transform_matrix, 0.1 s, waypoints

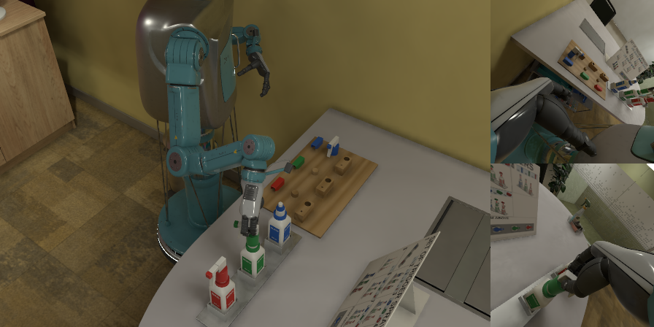R 305 -607 230, 1 -4 -100, -13 -99 3, 10, tips 15 33 124, 21 57 126, 4 58 125. L 190 133 183, -32 -92 -22, -80 14 58, 96, tips 15 12 123, 21 -106 124, 4 -106 125. Base. Camera 428 -1448 1281, -12 71 -69, 99 16 -1
right matrix: 0.992 -0.129 0.015 0.305 -0.129 -0.991 -0.036 -0.607 0.019 0.033 -0.999 0.230; gripper: 0.010; thumb: 0.015 0.033 0.124; index: 0.021 0.057 0.126; middle: 0.004 0.058 0.125
left matrix: 0.501 -0.804 -0.320 0.190 -0.364 0.140 -0.921 0.133 0.785 0.578 -0.222 0.183; gripper: 0.096; thumb: 0.015 0.012 0.123; index: 0.021 -0.106 0.124; middle: 0.004 -0.106 0.125
base: 0.000 0.000 0.000

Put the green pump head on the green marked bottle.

right matrix: 0.892 -0.452 -0.004 0.304 -0.452 -0.892 -0.032 -0.607 0.011 0.030 -0.999 0.228; gripper: 0.000; thumb: 0.017 0.043 0.121; index: 0.020 0.050 0.123; middle: 0.004 0.054 0.123
left matrix: 0.495 -0.807 -0.322 0.191 -0.356 0.149 -0.922 0.133 0.793 0.571 -0.213 0.183
